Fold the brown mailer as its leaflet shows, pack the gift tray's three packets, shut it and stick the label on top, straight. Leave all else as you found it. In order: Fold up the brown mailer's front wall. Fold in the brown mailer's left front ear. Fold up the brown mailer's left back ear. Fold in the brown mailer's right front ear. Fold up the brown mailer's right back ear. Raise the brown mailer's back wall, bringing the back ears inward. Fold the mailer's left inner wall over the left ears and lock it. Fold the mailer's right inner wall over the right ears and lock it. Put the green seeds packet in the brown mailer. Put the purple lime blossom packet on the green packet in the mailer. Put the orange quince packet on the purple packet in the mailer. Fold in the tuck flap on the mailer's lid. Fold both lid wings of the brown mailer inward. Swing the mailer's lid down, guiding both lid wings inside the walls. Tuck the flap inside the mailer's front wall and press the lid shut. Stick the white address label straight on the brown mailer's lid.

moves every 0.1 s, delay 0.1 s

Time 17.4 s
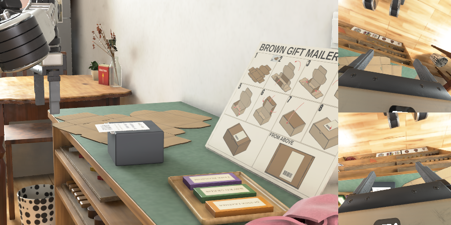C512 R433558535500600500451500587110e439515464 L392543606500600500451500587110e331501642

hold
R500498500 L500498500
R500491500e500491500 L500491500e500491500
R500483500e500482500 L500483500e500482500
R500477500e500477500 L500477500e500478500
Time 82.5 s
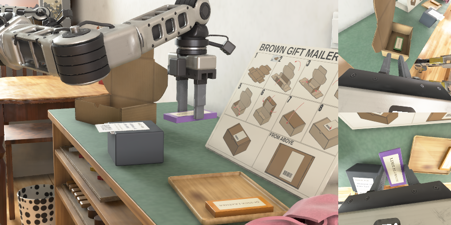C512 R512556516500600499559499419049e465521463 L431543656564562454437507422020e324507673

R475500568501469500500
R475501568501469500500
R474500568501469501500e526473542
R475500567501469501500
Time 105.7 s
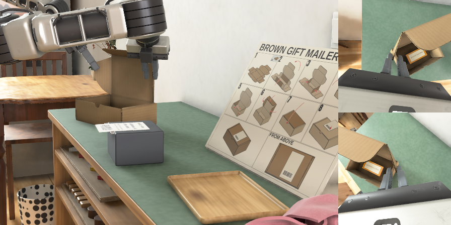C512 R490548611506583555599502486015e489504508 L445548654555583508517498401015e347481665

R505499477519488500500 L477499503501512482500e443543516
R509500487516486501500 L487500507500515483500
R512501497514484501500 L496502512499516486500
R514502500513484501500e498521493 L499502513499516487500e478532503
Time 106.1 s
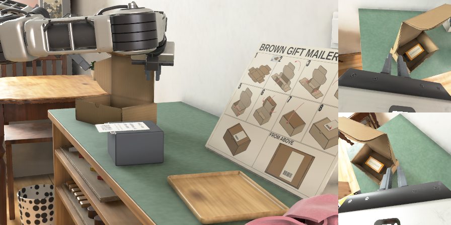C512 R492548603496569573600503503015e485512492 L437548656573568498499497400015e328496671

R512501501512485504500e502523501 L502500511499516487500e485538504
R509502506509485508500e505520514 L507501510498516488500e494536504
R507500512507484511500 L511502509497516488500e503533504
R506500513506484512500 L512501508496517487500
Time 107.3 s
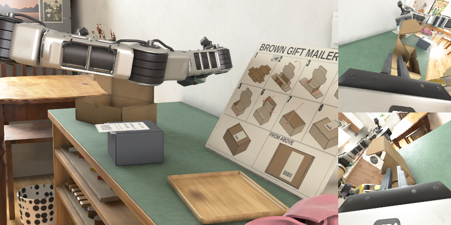C512 R496548615429527565569544557015e490530523 L449549660575526440438497421015e339529674

hold
R499499501500499500496 L501498499500501500496
R493493507501496502500 L506490494500504500500
R487488513502494503500 L511485490499507500500
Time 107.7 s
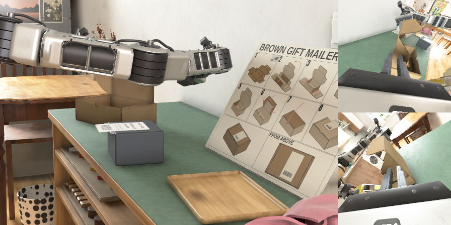C512 R496548615429528565569544557011e490530523 L450549661575526439438497422013e339529674

R487491512501496502500 L511489488
R488497507 L508496488
R489499506 L507498489
R491501504502500498500 L505500490503500498500
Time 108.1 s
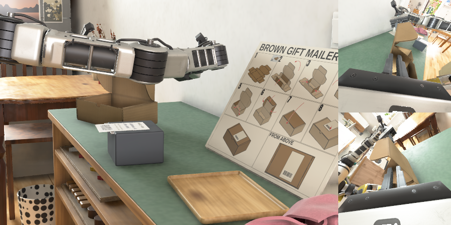C512 R491544619425524561564545561011e490530528 L453545656571526435433496426011e344528674

R487504495511500489500e502501479 L496503485511500490500
R479507487520499481500e500504460 L487506477520501481500
R475509483524499478500 L484509474524501477500
R476513484525499477500 L485513475524502477500
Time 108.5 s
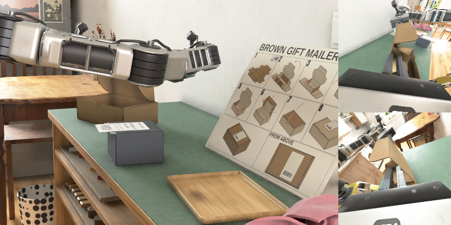C512 R487546617429526566571525566011e490530518 L451546652575525439435518426011e338529674

R478517486525498477500 L487516477524502477500
R479520487524498477500 L488519478525501477500
R481523489524499477500 L489523480525501477500
R482526491524499477500 L491526482524501478500
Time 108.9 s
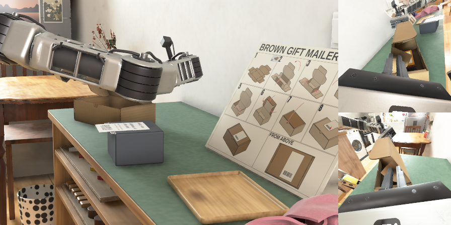C512 R479552609438524575571476566011e486536501 L444551644583517447450563441011e326538671

R485528494523499476500 L494529485524501478500
R488526497521499479500 L497527488523501480500
R491516500513499487500 L500517491514500489500
R493506501 L501507495
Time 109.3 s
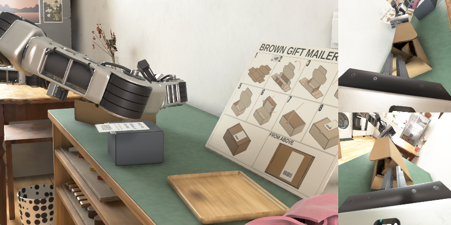C512 R475562605446517582555433550011e481543492 L439562639587506451476592469011e320552663

R497501500e502497502 L500502499501501500500
R501500496 L496501502
R510498490499499501500 L490499509499501501500e491501496
R514493486495500501500 L486498514497500504500e489499496
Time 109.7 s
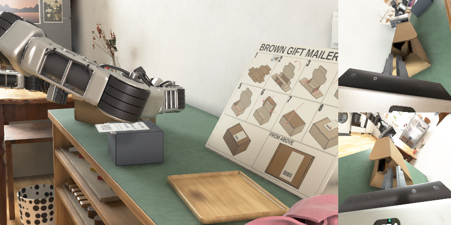C512 R475564604446516582552429548011e481543491 L438563640587505451479594473011e319554662

R508480489483502500500 L492499511489501510500e496492503
R499468493472503498500 L501500505481502516500
R493463497467504497525 L505501502478502519520
R489465504465505498500 L505501502478502519500
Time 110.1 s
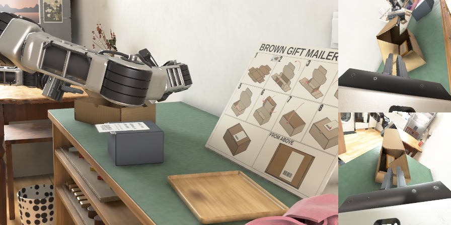C512 R478555599447534578553442562011e482533489 L435562644585510448466585459011e317551663

R486467511465506498540 L505501502478502519540
R481475522463506497525 L506501502476502521524
R474484534459507497518e512463586 L506500502474502524519e508495505
R471493539457507496500e499457597 L505500502472502524500e518489509
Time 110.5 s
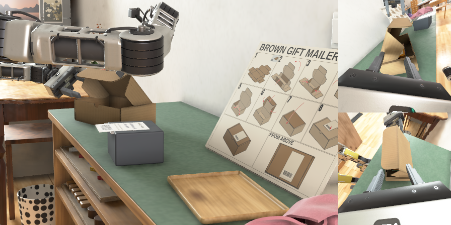C512 R472542604454572552557479579061e490520505 L438563644579516441443552437055e323547667

R471499536457507496500e483461597 L504501502472503524500e518488509
R473502532464506497500 L503499501478502519500
R475504530477503498500 L502500500489501510500
R480504524488502498500
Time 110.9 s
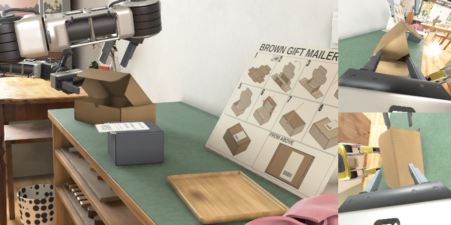C512 R460540620460592505565524572074e485504546 L439563645571517432430503428070e330543670

R489502513 L500500499
R496501505500500500500
hold
hold
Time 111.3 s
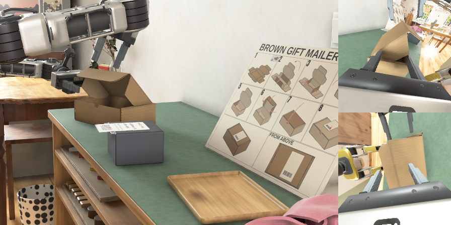C512 R454541626462592495567531568074e478503558 L440563645570517431430500428070e331543670

hold
hold
R500509500498500502503 L503506495
R500518500496500504500 L505511491
R500520500495499505500 L504512493
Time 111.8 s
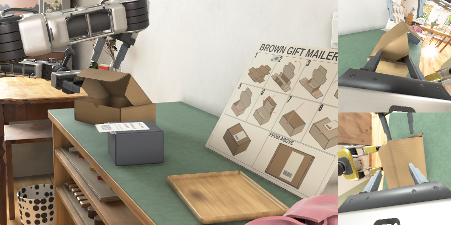C512 R454543627461592494566532568077e478504558 L440564644571518431430500428070e331544670

R500517500496499503491 L501509498500499500500
R499514500505500495500 L500505500
R499513499514500487493
R500512498517500484500
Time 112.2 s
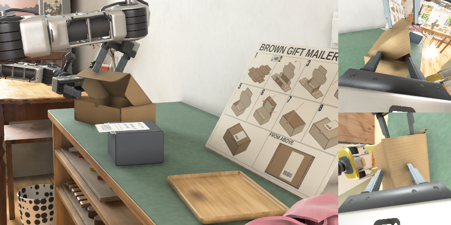C512 R454551627460591492565535568068e479508559 L441566642571517432431500428070e332546669

R500513499516500485494
R500513499516501485500
R500512499516500485495
R500512499515500486500
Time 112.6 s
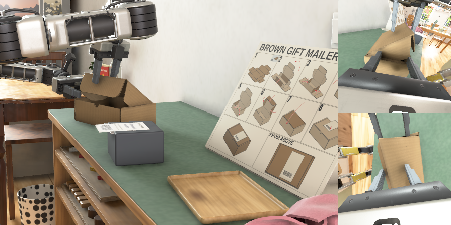C512 R453556626482597516570501572055e484507548 L441566642571516432431500428070e332546669

R500513500514500487500e505497486
R499513499511500489500e503498491
R499512498509500492500e502499493
R499511499505500496500e502501495
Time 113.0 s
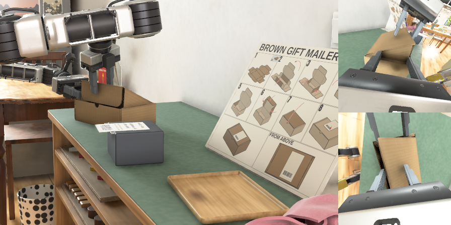C512 R452561625500594535567473570050e486506542 L441566642571516432431500428070e332546669

R499509498500500499525e501505500
R495509494493500506500e500506503 L500505500
R492510491487500512500
R493508492484500514500
